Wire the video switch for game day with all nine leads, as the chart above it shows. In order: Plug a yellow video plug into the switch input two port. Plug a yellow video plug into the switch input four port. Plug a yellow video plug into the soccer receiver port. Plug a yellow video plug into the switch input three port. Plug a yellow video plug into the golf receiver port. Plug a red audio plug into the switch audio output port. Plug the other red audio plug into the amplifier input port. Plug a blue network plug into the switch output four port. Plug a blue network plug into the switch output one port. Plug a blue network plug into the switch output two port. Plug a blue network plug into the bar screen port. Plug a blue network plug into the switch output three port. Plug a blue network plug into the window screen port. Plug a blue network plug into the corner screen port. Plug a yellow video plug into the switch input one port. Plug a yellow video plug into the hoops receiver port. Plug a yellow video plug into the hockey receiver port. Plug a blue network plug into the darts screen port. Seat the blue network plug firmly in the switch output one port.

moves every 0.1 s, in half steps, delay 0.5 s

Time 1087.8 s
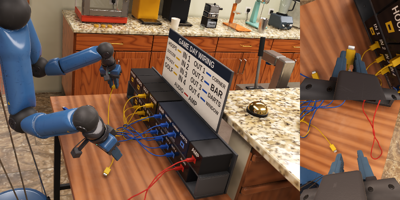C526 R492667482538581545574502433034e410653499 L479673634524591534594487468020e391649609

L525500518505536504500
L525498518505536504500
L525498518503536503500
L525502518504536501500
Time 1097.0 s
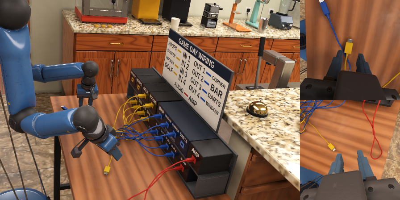C526 R492667482538581545574502433034e410653499 L445698610490598519595504531034e372653605

L499500502
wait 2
L499502502498500499495
L495514509495502496500
L491528514492502493500
L488532515490502492500
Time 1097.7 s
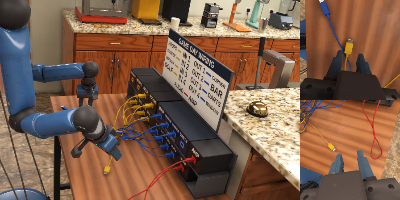C526 R492667482538581545574502433034e410653499 L445698610490598519595504531034e372653605

L491528514492502493500
L495516509496502494500
hold
hold
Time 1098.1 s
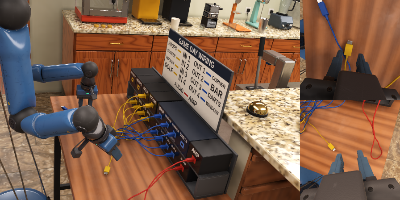C526 R492667482538581545574502433034e410653499 L444701612493598516595502530029e369653606

hold
L500502500
L500506500
L500510500
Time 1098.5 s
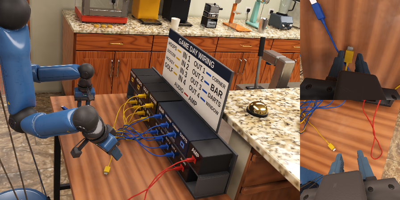C526 R492667483538581545574502433034e410653499 L442705614497599512596499529029e365653606

L500510500
L500510500
L500510500
L498510499
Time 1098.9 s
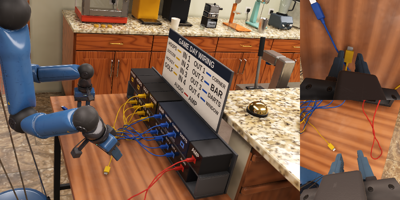C526 R492667482538581545574502433034e410653499 L443705614497599512596500529029e365653606

L500510500
L500510500
L500510500
L501508498
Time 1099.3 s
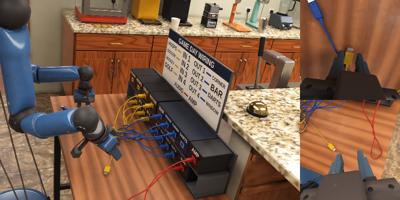C526 R492667482538581545574502433034e410653499 L443708614497599512596500529029e365653606

L502502494
L504500491
L502500488
L502500488
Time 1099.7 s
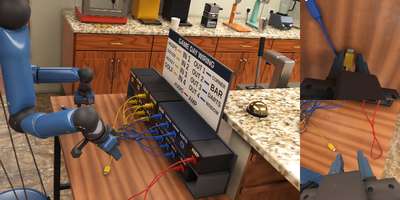C526 R492667483538581545574502433034e410653499 L443710614497599512596500529029e365653606

L504498491
L503498493
hold
hold
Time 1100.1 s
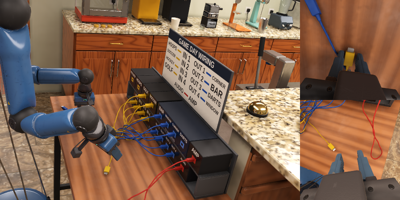C526 R492667482538581545574502433034e410653499 L443711612497599512596500529029e365653606

L498500499500500500471
hold
hold
hold
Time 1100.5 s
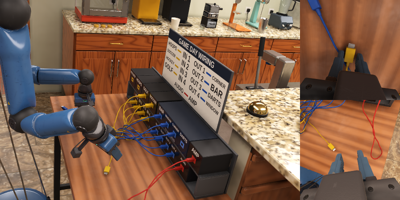C526 R492667482538581545574502433034e410653499 L444711611497599512596499529029e366653606

hold
hold
hold
hold
L501476503
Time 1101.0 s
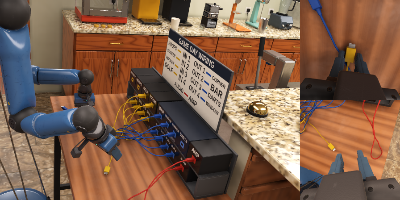C526 R492667482538581545574502433034e410653499 L443711610497599512596499529021e366653606

L503446503501502496500
L509420505502508488500
L514404509505512481500
L518394513507514475500
L522394515506518472500
L529404520505524476500
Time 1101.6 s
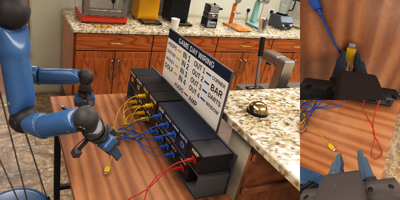C526 R492667483538581545574502433034e410653499 L444705611498599513596498529020e365653606

L536418524505530482500
L541446527504534491500
L545474528503536499500
L545490528502536505500
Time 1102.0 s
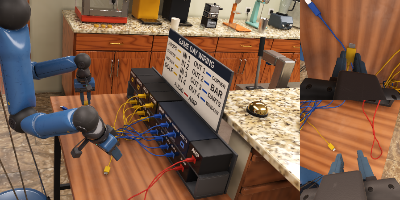C526 R492667482538581545574502433034e410653499 L447685613515598516597482519020e363653606

L542496529503536508500
L541500528505536508500
L541500527505536508500
L543498527506536507500
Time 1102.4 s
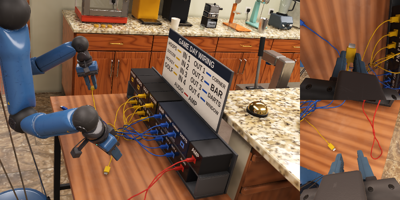C526 R492667482538581545574502433034e410653499 L455670618529595513596472495020e370653607

L543498527506536507500
L542500529508536507500
L541498528509536505500
L541498528509536505500
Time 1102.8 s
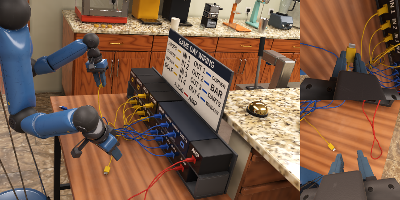C526 R492667483538581545574502433034e410653499 L465670624526596508592478468020e382651610

L541498527509536505500
L543498527507536503500
L542498529507536503500
L541500528509536504500
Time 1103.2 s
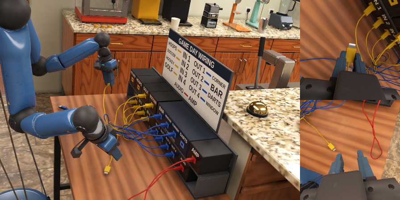C526 R492667482538581545574502433034e410653499 L475670631522597506579486440020e393648613

L543502527510534502500
L545514528508530501500
L548526527506526500500
L540532520504516500500
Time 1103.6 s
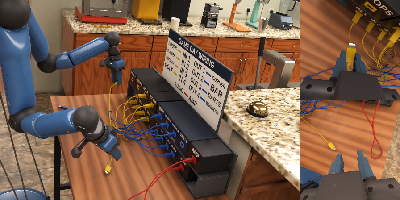C526 R492667482538581545574502433034e410653499 L484670637520598506562492422020e402643616

L529530513503506499500
L514518508
hold
L498500499
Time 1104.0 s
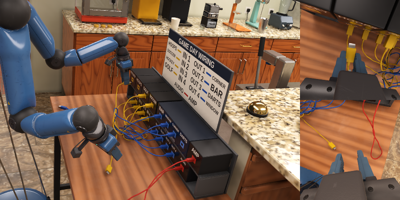C526 R492667482538581545574502433034e410653499 L495673644520598507538499408020e410639619

hold
hold
L502500501499500504500
L506500502497500507500
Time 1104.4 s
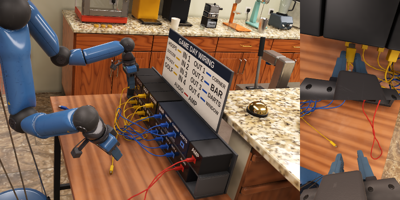C526 R492667483538581545574502433034e410653499 L499677646520598507536500407020e412637620

L509498505
L510498506
L511500504
L511498504
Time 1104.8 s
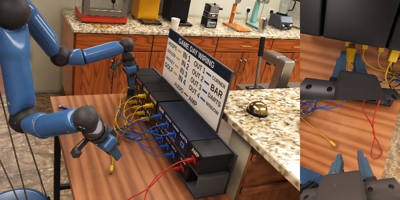C526 R492667482538581545574502433034e410653499 L499677646519598507536500407020e413637620

L511498504
L513500505
L517500506
L519500507
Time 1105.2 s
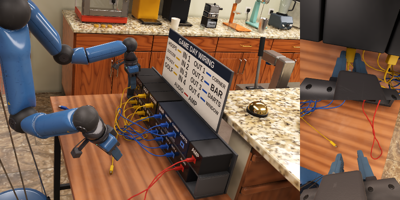C526 R492667482538581545574502433034e410653499 L501678646517598506536500407020e416634622

L522500509
L521500508
L524500509501500496500
L528500511
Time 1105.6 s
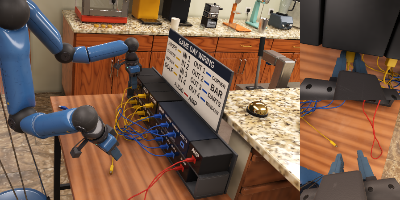C526 R491666482538581545574502433034e410653499 L502677647516599506536500407020e418633622

L534500513
L537500514
L507506503500500500500
hold
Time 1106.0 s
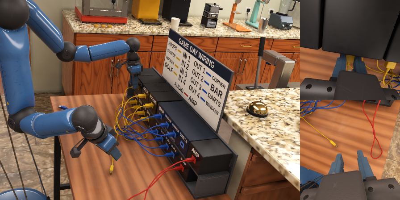C526 R491666482539581545574502433034e410653499 L503677647514599506536500407020e420631623

hold
hold
hold
hold
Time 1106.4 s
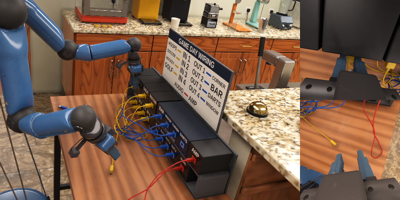C526 R490666482539580545574502433034e410653499 L503677647513599505536500407020e421630623

L508506501
L504506500501500498514
hold
hold
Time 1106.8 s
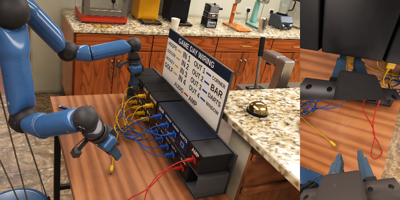C526 R491666482538581545574502433034e410653499 L503677647513599505536500407020e420631623

hold
L496496499
L487476495500502500500
L480460486500504500500
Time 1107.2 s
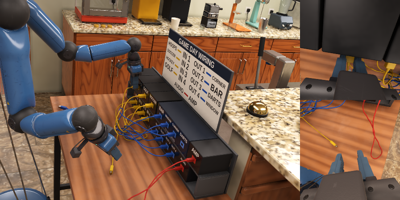C526 R491667482538581545574502433034e410653499 L503677647514599506536500407022e419631623

L480460462499514497500
L482472440500524494500
L486482430501530492500
L488488425500532494500
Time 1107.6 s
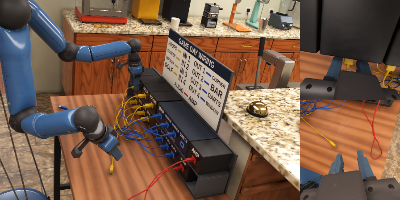C526 R492667483538581545574502433034e410653499 L503677647514599505536500407034e419632622

L491492424498532493500
L492492426498532493500
L492492426499534491500
L490492425497534490500
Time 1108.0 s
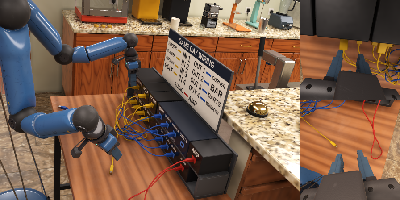C526 R492667483538581545574502433034e410653499 L499670637518598504523499403034e414637618

L490492425497532492500
L491492424497532492500
L491492424497534492500
L491492424497534492500
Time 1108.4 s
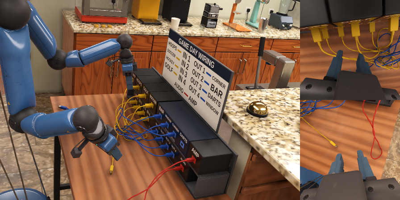C526 R492667483538581545574502433034e410653499 L497668619525597497495499400034e409640612

L491492424495534492500
L489492423494534493500
L489490423494534493500
L491490424494532493500
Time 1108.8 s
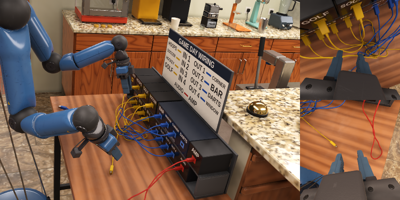C526 R492667482538581545574502433034e410653499 L495666604528595490473498404034e405643607

L491492424494532493500
L491492424492534493500
L489490423491534495500
L489490423491534495500
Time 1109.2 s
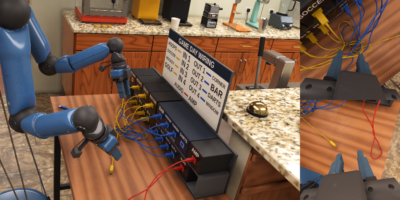C526 R492667483538581545574502433034e410653499 L493664587530593479448497414034e403644603

L489492423491534495500
L491492424491532495500
L491490424491532495500
L489490423491534496500
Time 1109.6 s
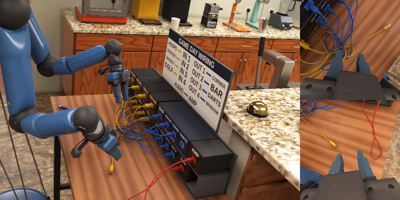C526 R492667482538581545574502433034e410653499 L491662569528590467428496431034e403643600

L489492427491534496500
L490492432493530497500
L491492445494522498500
L495494464494516498500
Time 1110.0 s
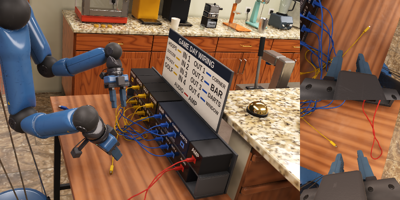C526 R492667483538581545574502433034e410653499 L488661552521587455413496451034e405642595

L496498481
L500498496
hold
hold
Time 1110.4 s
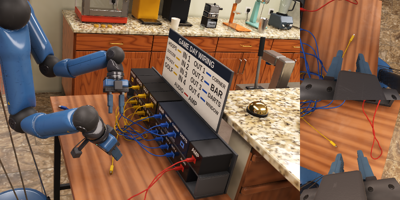C526 R492667482538581545574502433034e410653499 L486659536511584446404496474034e409639591

R500500500
R500510500e500510500 L500510500e502508501
R500526500e500526500 L500526500e502524501
R500540500e499538502 L499540502e500538500
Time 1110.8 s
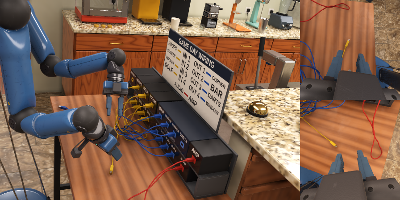C526 R492667482538581545574502433034e410653499 L486658533509582444402496479034e410638590

R500548500e497542503 L500548500500502500500e499542502
R500548500e497542501 L500548500e500542500
R500544500e499542502 L500544500e500542500
R500538500e500540500 L500538500e500540500
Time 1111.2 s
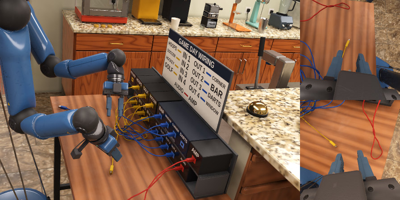C526 R492670482538581545574502433034e410655499 L486661533509582444402496479034e410641590

R498528499e503538497 L500530500e503538499
R500512500e506528496 Le503526499
R500502500
hold
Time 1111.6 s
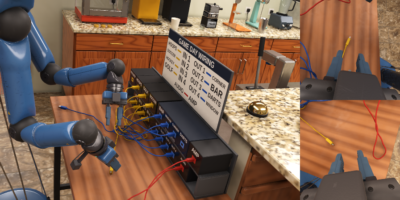C526 R492680483538581545574502433034e410665499 L486672533508582444402496480034e409650590

hold
L497502501
L498502499
L503502486496504499500
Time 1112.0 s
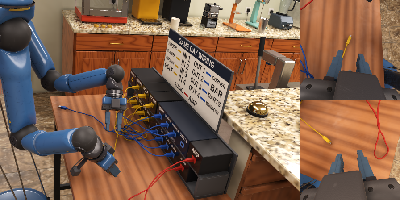C526 R492684482538581545574502433034e410670499 L486676533509582444402496480034e410656590

L507502471493512497500
L509504454487518495500
L511510442482522495500
L511532449484522496500
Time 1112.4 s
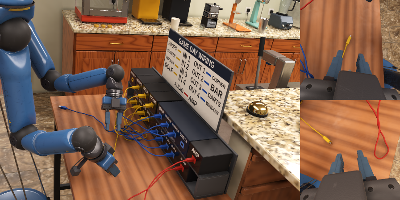C526 R492684482538581545574502433034e410670499 L486676532508582444402496480034e410656590

L509554461489518496500
L506564474493512497500
L503566486496506499500
L500556494496502499500
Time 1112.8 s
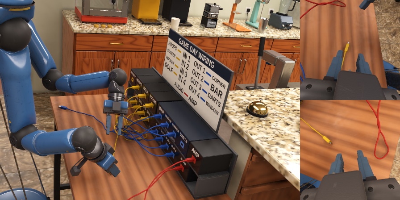C526 R492684482538581545574502433034e410670499 L488677523503577436400498493034e413653588

L500542496
L501524498
L500506500
hold
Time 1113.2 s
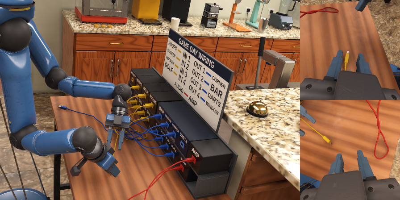C526 R492684482538581545574502433034e410670499 L489692517497572431400499503034e416650586

hold
L500516496500502500490
L499534491
L499542491
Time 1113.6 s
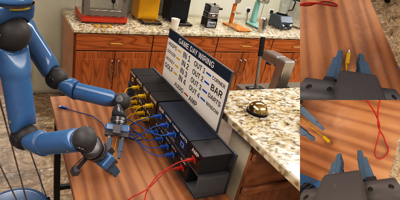C526 R492684482538581545574502433034e410670499 L489696516498572430400500503034e416650586

L498544493
L500538496500502500500
L500526500
L499514502
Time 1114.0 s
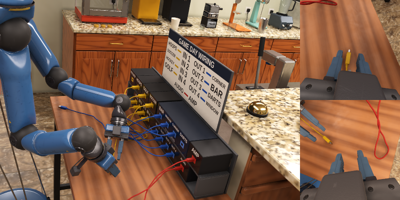C526 R492684483538581545574502433034e410670499 L489701515497572430400500504033e417649585

hold
hold
L500498500500500500476
hold
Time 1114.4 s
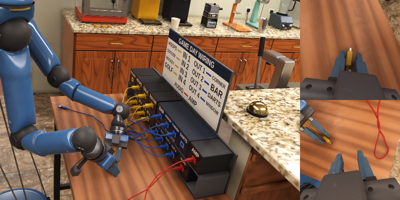C526 R492684482538581545574502433034e410670499 L489709514496572430400499505024e419647584

L500500500
hold
hold
hold
hold
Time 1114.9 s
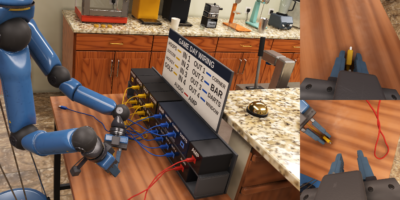C526 R492684482538581545574502433034e410670499 L489709514496572430400500505024e419647584

hold
L500474500
L499448502502498501500
L499428508501496503500
L499416515499496504500
L500412517500494504500
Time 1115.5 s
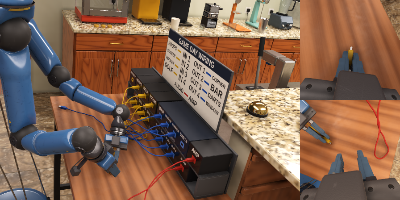C526 R492684482538581545574502433034e410670499 L489709514496572430400500505011e419647584

L499414519500494506500
L499416525499492508500
L500422534498486510500
L500438551498480516500
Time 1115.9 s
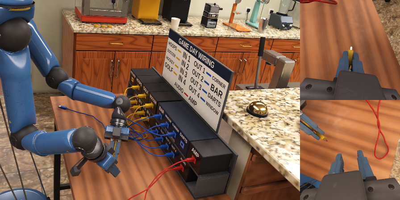C526 R492684482538581545574502433034e410670499 L489694516497572431400498502011e416650586

L498456568497476520500
L497476576496474522500
L498492578495472524500
L498500578493472523500
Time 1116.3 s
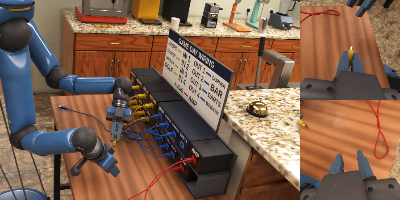C526 R492684482538581545574502433034e410670499 L489676522499572430400493494011e416651588

L498500577491472522500
L498500578491470522500
L498500578492470521500
L498500578490472520500
